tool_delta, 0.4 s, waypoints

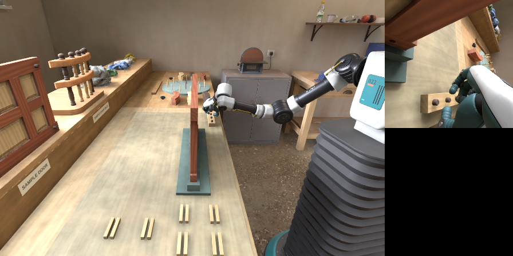R 120 503 1196, 24 90 35, -79 -3 61, 13, tips 17 27 106, 17 67 108, 6 43 74, -10 40 66, -21 39 60. Base. Camera 598, 0 44 90, 100 -1 0

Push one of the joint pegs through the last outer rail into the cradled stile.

R499510544502495498501t500500500i500500500m500500500r500500500l500500500 B500500500
